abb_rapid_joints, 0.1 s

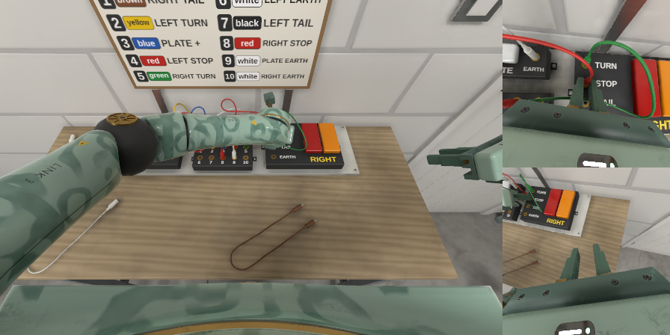R joints 29 103 -53 126 85 -29 17, 386 -404 212, 56 25 -79, 42 -91 1, 26. L joints 70 -4 -101 58 53 -65 93, 574 -66 62, 59 -10 -80, -17 -99 0, 11. Torso joints 432. Base. Head 0 57. Camera 105 0 605, 54 0 -84, 0 -100 0
T_ROB_R: MoveAbsJ [29.1,103.3,-52.5,126.0,84.5,-28.5,16.7], vmax, fine, tool0;
T_ROB_R: g_MoveTo 25.6;
T_ROB_L: MoveAbsJ [69.5,-3.9,-100.7,58.1,52.9,-64.6,93.0], vmax, fine, tool0;
T_ROB_L: g_MoveTo 11.0;
Set_torso [431.6];
Set_base [0.0,0.0,0.0];
Set_head [0.1,57.3];

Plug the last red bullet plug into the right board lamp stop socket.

T_ROB_R: MoveAbsJ [29.0,102.8,-52.1,125.4,85.3,-29.1,16.2], vmax, fine, tool0;
T_ROB_L: MoveAbsJ [68.0,-5.5,-101.2,53.7,52.7,-61.7,90.5], vmax, fine, tool0;
T_ROB_L: g_MoveTo 0.0;
Set_base [0.0,-0.1,0.0];
